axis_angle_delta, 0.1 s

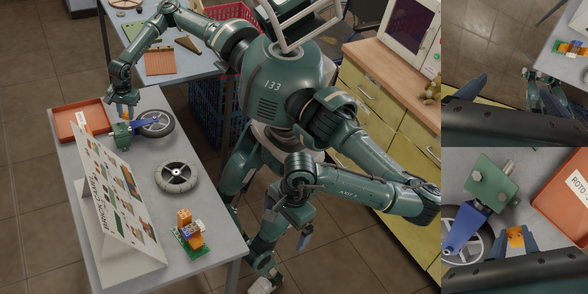R 366 -431 58, 0 0 -100, 67 -74 0, 30. L 322 371 278, 0 0 -100, 0 -100 0, 110. Base. Camera 811 729 1129, -43 -55 -71, -82 57 5

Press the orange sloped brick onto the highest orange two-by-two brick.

right position: 0.9 3.2 4.3; rotation: -0.01 -0.01 1.00 6.3; gripper: 2.0
left position: 0.0 0.0 0.0
